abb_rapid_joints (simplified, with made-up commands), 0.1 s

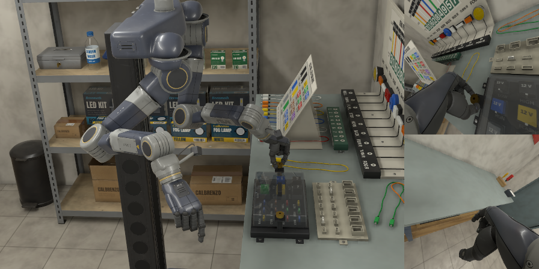R joints -30 -52 91 113 51 -68 6, 175 -567 183, 0 0 -100, 67 -75 -1, 50, tips 15 2 124, 15 91 126, 6 43 74, -10 40 66, -21 39 59. L joints -88 26 51 85 -56 -92 76, 401 -11 82, 0 0 -100, -72 -69 0, 10, tips 16 -28 125, 16 -62 126, 7 -44 66, -10 -42 59, -21 -41 53. Torso joints 730. Base. Camera 406 -1758 1035, -14 89 -43, 99 13 -5
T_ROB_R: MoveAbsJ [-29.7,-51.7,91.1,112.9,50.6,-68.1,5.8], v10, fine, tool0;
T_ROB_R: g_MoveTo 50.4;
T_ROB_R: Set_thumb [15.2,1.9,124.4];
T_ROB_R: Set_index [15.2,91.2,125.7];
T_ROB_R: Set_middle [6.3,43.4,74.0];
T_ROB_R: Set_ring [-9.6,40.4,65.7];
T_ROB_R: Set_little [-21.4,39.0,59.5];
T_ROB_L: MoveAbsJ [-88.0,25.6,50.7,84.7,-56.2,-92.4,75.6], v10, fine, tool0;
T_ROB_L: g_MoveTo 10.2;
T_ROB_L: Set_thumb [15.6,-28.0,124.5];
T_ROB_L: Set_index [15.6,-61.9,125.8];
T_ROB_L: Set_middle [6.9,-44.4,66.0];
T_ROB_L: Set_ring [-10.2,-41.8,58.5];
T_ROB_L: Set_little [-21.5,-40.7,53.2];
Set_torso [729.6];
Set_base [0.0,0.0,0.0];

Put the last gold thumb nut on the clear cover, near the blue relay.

T_ROB_R: g_MoveTo 50.8;
T_ROB_R: Set_thumb [15.2,1.7,124.3];
T_ROB_R: Set_index [15.2,91.4,125.7];
T_ROB_R: Set_middle [6.3,43.4,73.8];
T_ROB_R: Set_little [-21.0,39.1,59.1];
T_ROB_L: MoveAbsJ [-88.1,25.3,50.8,84.3,-56.0,-92.2,76.1], v30, fine, tool0;
T_ROB_L: g_MoveTo 0.0;
T_ROB_L: Set_thumb [16.2,-34.3,123.3];
T_ROB_L: Set_index [16.5,-55.2,123.9];
T_ROB_L: Set_middle [6.9,-43.9,65.6];
T_ROB_L: Set_ring [-10.3,-41.8,58.5];
T_ROB_L: Set_little [-20.9,-40.9,52.5];
Set_base [0.0,0.1,0.0];
